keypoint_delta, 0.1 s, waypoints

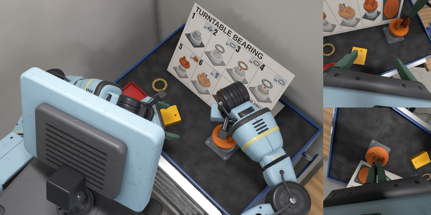R 144 1191 520, 1 100 -1, -99 1 11, 5. L -40 1209 555, 58 80 16, 26 0 -97, 106. Base. Camera 1332, -5 89 45, 100 6 0

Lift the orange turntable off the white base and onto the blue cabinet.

R499498502492500492508500509 L501500500 B500500500
